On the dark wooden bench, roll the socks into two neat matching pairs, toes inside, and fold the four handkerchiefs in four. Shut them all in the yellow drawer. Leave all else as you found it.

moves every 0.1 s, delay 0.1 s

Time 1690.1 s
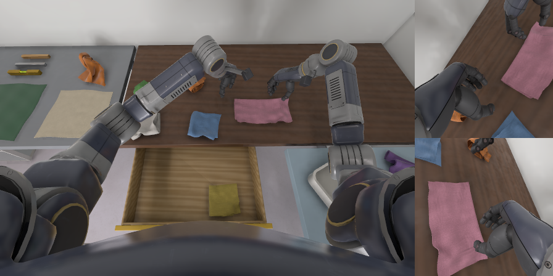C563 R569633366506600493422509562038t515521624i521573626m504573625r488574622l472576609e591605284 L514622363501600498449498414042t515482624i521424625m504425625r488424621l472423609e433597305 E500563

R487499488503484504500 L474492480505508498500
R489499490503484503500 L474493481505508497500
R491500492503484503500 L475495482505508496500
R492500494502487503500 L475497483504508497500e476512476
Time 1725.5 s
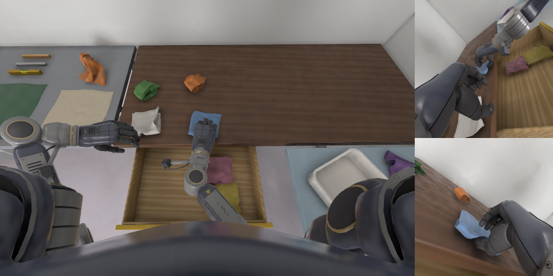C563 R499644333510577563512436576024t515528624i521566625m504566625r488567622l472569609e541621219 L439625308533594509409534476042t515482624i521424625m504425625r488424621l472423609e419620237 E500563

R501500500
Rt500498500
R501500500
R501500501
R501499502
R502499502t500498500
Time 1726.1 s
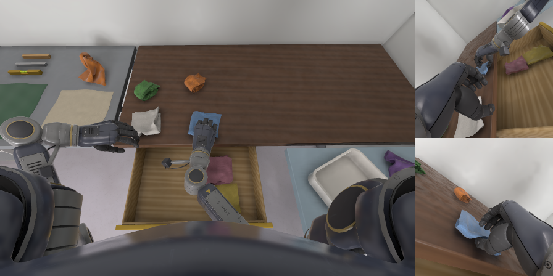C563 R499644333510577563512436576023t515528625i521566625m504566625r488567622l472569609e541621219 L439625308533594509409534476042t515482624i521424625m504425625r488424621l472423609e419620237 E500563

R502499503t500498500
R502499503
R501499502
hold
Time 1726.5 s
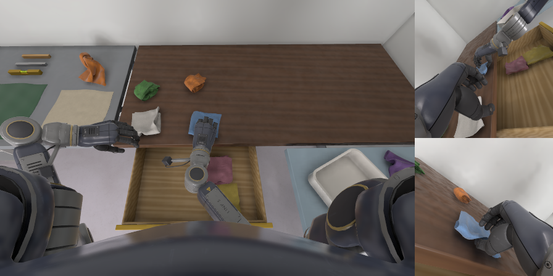C563 R500644335510577563512436576025t515526624i521566625m504566625r488567622l472569609e541622220 L439625308533594509409534476042t515482624i521424625m504425625r488424621l472423609e419620237 E500563

hold
Rt500501500
hold
Rt500505500i500496500m500495500r500496500l500496500
Rt500505500r500495500l500495500
Rt500505500i500495500m500495500r500495500l500495500
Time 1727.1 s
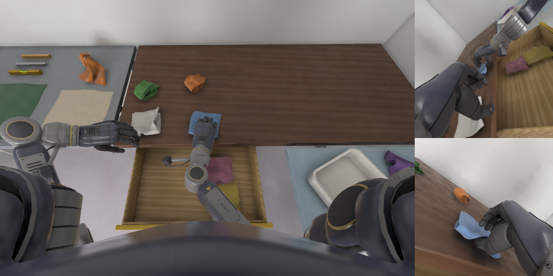C563 R500644335510577563512436576018t515530624i521564625m504563626r488564622l472566609e541622220 L439625308533594509409534476042t515482624i521424625m504425625r488424621l472423609e419620237 E500563

Rt500505500i500495500m500494500r500495500l500495500
Rt500505500i500495500m500495500r500495500l500496500
Rt500505500i500495500m500494500r500495500l500495500
Rt500505500i500495500m500494500r500495500l501496500
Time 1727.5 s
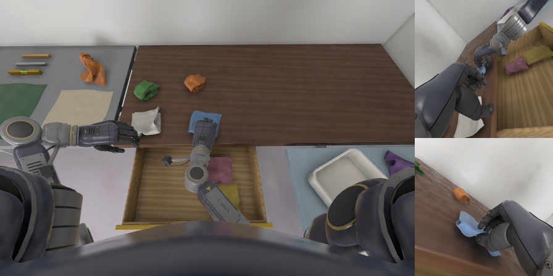C563 R500644335510577563512436576006t515536625i521558625m504556626r488557622l472560609e541622220 L439625308533594509409534476042t515482624i521424625m504425625r488424621l472423609e419620237 E500563

Rt500505500i500495500m500494500r500495500l501495500
Rt500505500i500495500m500494500r500495500l500495500
Rt500506500i500494500m500494500r500495500l500496500
Rt500508499i500493499r500494500l500496500
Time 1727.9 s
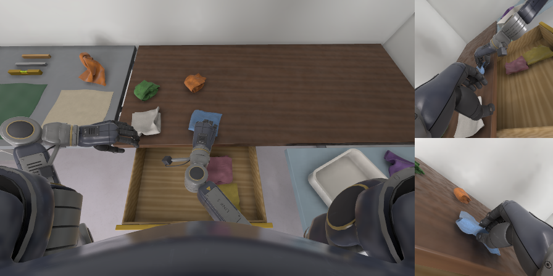C563 R500644335510577563512436576000t515537626i521554626m503551627r488551622l472554609e541622220 L439625308533594509409534476042t515482624i521424625m504425625r488424621l472423609e419620237 E500563

Rt500506498i500496499m501496498l500495500
Rt501514495i499492497m501494496
Rt501521493i498489496m501492496
Rt502526491i498488495m501491496
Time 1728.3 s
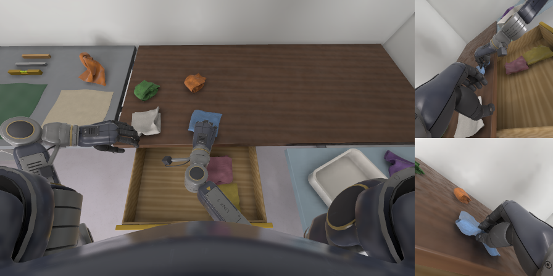C563 R500644335510577563512436576000t515536626i521551626m503550627r488547622l472549609e541622220 L439625308533594509409534476042t515482624i521424625m504425625r488424621l472423609e419620237 E500563

hold
hold
hold
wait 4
R501496500 L500498499
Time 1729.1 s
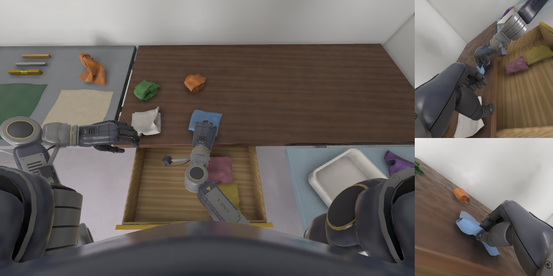C563 R500644335510577563512436576000t515538626i520553626m504551628r488547622l472549609e541622220 L439625308533594509409534476042t515482624i521424625m504425625r488424621l472423609e419620237 E500563

R502493501498500501500 L498498499500499500500
R502492502497499501500 L497498499
R501491502497499500500 L497497499500499500500
R501489502496499500500 L497497499500499500500
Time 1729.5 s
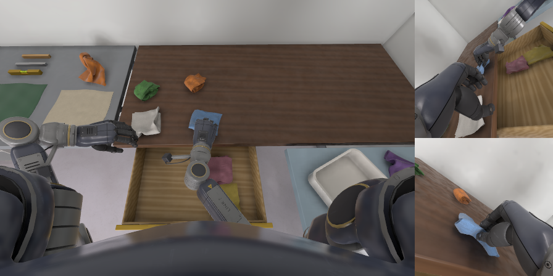C563 R500641336509579561512439578000t515538626i520554626m504551628r488547622l472549609e538621219 L437624308533594509410534475042t515482624i521424625m504425625r488424621l472423609e418620237 E500563

R502487503496498501500e492498501 L496497499500498500500
R502485504496498501500e497502506 L496496499
R502484504495498501500e497503509 L496495499500498501500
R501482504493498501500e490500508 L495496499500498500500
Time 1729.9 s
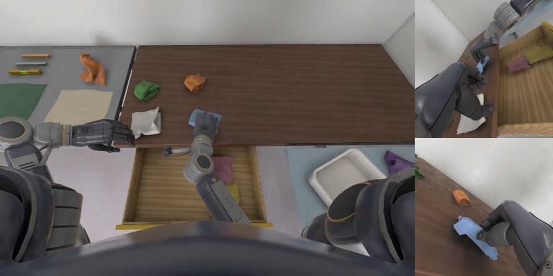C563 R500635338507583555510445583000t515538626i520554626m504551628r488547622l472549609e535621221 L435623308533594510410534472042t515482624i521424625m504425625r488424621l472423609e417619237 E500563

R501480504492497501500e486498509 L494496499501498499500
R501479504492496501500e483498512 L494496500501498499500
R501478504491496500500e476495512 L494496502501498499500
R501478504490496500500e468489512 L494496503501498498500
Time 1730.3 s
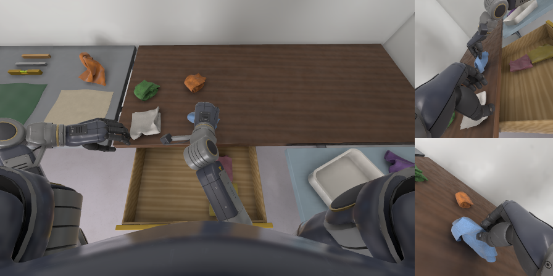C563 R500626339503590543507457590000t515538626i520554626m504551628r488547622l472549609e527619226 L432621308534593512412536470042t515482624i521424625m504425625r488424621l472423609e416618237 E500563

R500478504491496501500e465485512 L494497503501498498500
R500480503492496500500e467485513 L494497503500498498500
R500482501492496500500e470484514 L494496503500498498500
R499484498492497500500e475484512 L494495502501499498500
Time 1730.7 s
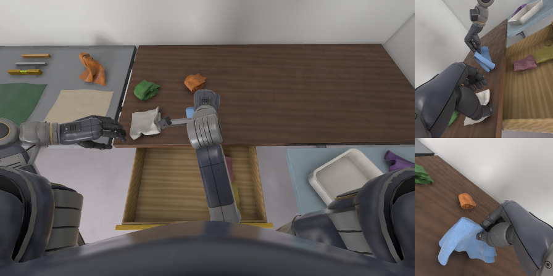C563 R500617340500595531502469595000t515538626i520554626m504551628r488547622l472549609e512612232 L429620310537592513414539467042t515482624i521424625m504425625r488424621l472423609e414617237 E500563

R498486496493498500500 L494496502
R497488494494498500500 L494496502501500499500
R497490492495498500500 L495496502501500498500
R497492491496499500500 L495497502
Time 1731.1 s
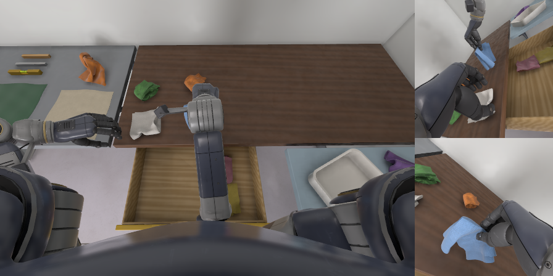C563 R498612338499598521498479598000t515538626i520554626m504551628r488547622l472549609e505607234 L426618311539591514415542468042t515482624i521424625m504425625r488424621l472423609e412616238 E500563

R497493492496499500500 L496497501501500499500
R497494492497499500500e495496503 L497497501
R497495493497499500500e499500504 L497498501
R499497496
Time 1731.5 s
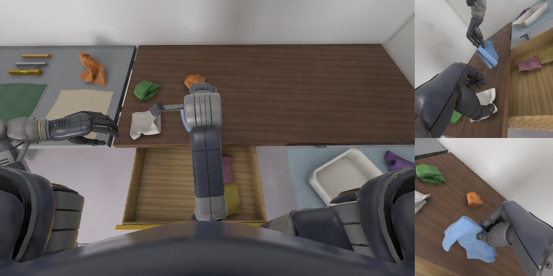C563 R496610335499599516497484599000t515538626i520554626m504551628r488547622l472549609e503605235 L424617312540590515415543468042t515482624i521424625m504425625r488424621l472423609e410615239 E500563

hold
L501499499500500499500
hold
hold
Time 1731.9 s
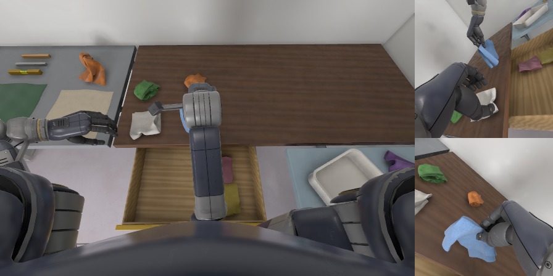C563 R496610334499599516497484599000t515538626i520554626m504551628r488547622l472549609e503605236 L424617313541590515416544468042t515482624i521424625m504425625r488424621l472423609e410615239 E500563

hold
hold
L502499499
hold
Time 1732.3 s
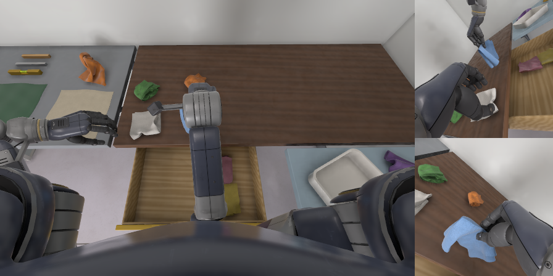C563 R496610334499599516497484599000t515538626i520554626m504551628r488547622l472549609e503605236 L424617313541590515416544468042t515482624i521424625m504425625r488424621l472423609e410615239 E500563

hold
hold
hold
hold
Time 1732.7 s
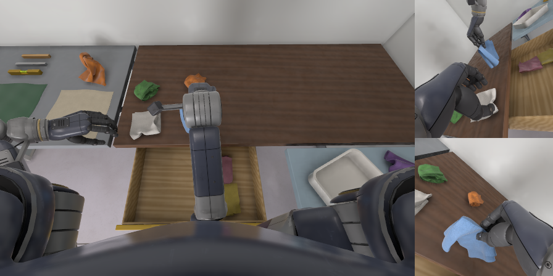C563 R496610334499599516497484599000t515538626i520554626m504551628r488547622l472549609e503605236 L424617313541590515416544468042t515482624i521424625m504425625r488424621l472423609e410615239 E500563

hold
hold
hold
R501499496500498500500
R500498493499495500500
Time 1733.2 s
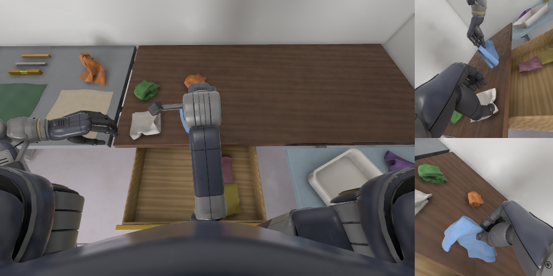C563 R496610334499599516496484599000t515538626i520554626m504551628r488547622l472549609e503605235 L424617313541590515416544468042t515482624i521424625m504425625r488424621l472423609e410615239 E500563

R500498492499494499500
R500498492499494499500
R501498491499494500500
R501498491499494500500
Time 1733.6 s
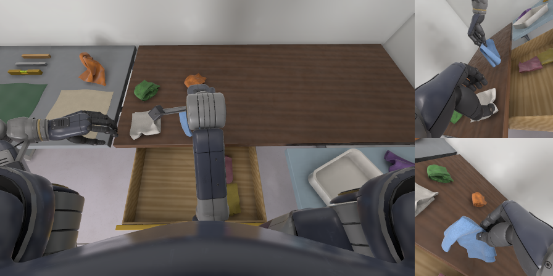C563 R496609331499599514487486598000t515538626i520554626m504551628r488547622l472549609e503605235 L424617313541590515416544468042t515482624i521424625m504425625r488424621l472423609e410615239 E500563

R500499491498493500500
R500499491498492500500
R501499490499492499500
R501499489499492499500
